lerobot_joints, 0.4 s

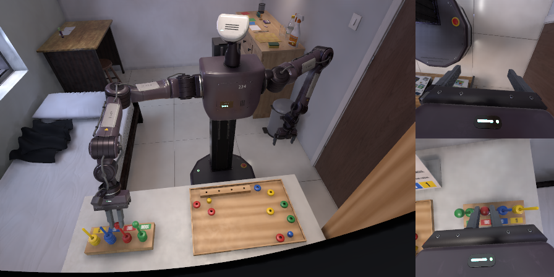R joints 121 69 -123 77 -58 6 -79, 610 -512 935, 50 -2 -87, -4 -100 0, 22. L joints 63 117 -143 130 -14 -26 74, 53 380 644, 0 0 -100, 0 100 0, 110. Torso joints 632. Base. Camera 976 -221 1697, -70 8 -71, 12 99 -1
{"right_j1.pos": 120.9, "right_j2.pos": 69.4, "right_j3.pos": -123.4, "right_j4.pos": 77.0, "right_j5.pos": -58.2, "right_j6.pos": 6.1, "right_j7.pos": -78.7, "right_grip.pos": 20, "left_j1.pos": 63.0, "left_j2.pos": 117.5, "left_j3.pos": -143.3, "left_j4.pos": 129.7, "left_j5.pos": -13.8, "left_j6.pos": -26.5, "left_j7.pos": 74.0, "left_grip.pos": 100, "t1.pos": 632.0, "forward.pos": 0.0, "left.pos": 0.0, "turn_left.pos": 0.0}

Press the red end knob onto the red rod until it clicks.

{"right_j1.pos": 120.3, "right_j2.pos": 69.5, "right_j3.pos": -123.4, "right_j4.pos": 77.2, "right_j5.pos": -57.5, "right_j6.pos": 5.9, "right_j7.pos": -78.6, "right_grip.pos": 0, "left_j1.pos": 63.0, "left_j2.pos": 117.5, "left_j3.pos": -143.3, "left_j4.pos": 129.7, "left_j5.pos": -13.8, "left_j6.pos": -26.5, "left_j7.pos": 74.0, "left_grip.pos": 100, "t1.pos": 632.0, "forward.pos": 0.0, "left.pos": 0.0, "turn_left.pos": 0.0}
